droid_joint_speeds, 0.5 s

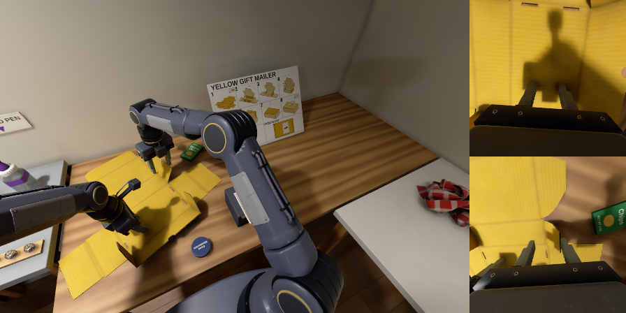R joints -21 61 4 51 -17 77 8, 594 5 71, -3 8 -100, 35 -93 -8, 52. L joints -5 29 4 113 -18 35 -48, 431 122 17, 8 -21 -97, -94 -35 0, 44. Torso joints 420. Base. Camera 43 -35 634, 62 -29 -73, -43 -90 0

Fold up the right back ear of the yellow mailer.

[-0.04, 0.06, 0.09, 0.06, 0.12, -0.13, 0.08, 0.55, 0.00, 0.00, 0.00, 0.00, 0.00, 0.01, 0.00, 0.60, -0.001, 0.000, 0.000, 0.002]
